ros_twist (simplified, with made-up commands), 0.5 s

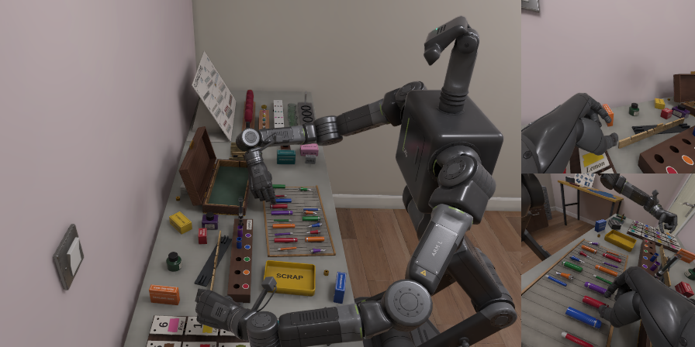R 454 -149 48, -37 -2 -93, -6 100 1, 7, tips 15 31 124, 16 62 125, 6 44 74, -10 40 66, -21 39 60. L 615 325 92, 21 -74 -64, -92 7 -38, 11, tips 15 -29 124, 15 -66 125, 7 -43 74, -10 -40 66, -21 -39 59. Base. Camera 493 1087 980, 0 -83 -56, -100 -2 2

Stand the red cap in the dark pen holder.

right_twist: {linear: {x: 0.001, y: 0.001, z: -0.045}, angular: {x: -0.01, y: -0.01, z: 0.01}}
right_gripper: {position: 0.007}
right_thumb: {thumb_x: 0.000, thumb_y: 0.000, thumb_z: 0.000}
right_index: {index_x: 0.000, index_y: 0.000, index_z: 0.000}
right_middle: {middle_x: 0.000, middle_y: 0.000, middle_z: 0.000}
right_ring: {ring_x: 0.000, ring_y: 0.000, ring_z: 0.000}
right_little: {little_x: 0.000, little_y: 0.000, little_z: 0.000}
left_twist: {linear: {x: 0.000, y: 0.000, z: 0.000}, angular: {x: 0.00, y: 0.00, z: 0.00}}
left_gripper: {position: 0.011}
left_thumb: {thumb_x: 0.000, thumb_y: 0.000, thumb_z: 0.000}
left_index: {index_x: 0.000, index_y: 0.000, index_z: 0.000}
left_middle: {middle_x: 0.000, middle_y: 0.000, middle_z: 0.000}
left_ring: {ring_x: 0.000, ring_y: 0.000, ring_z: 0.000}
left_little: {little_x: 0.000, little_y: 0.000, little_z: 0.000}
cmd_vel: {linear: {x: 0.000, y: 0.000}, angular: {z: 0.000}}
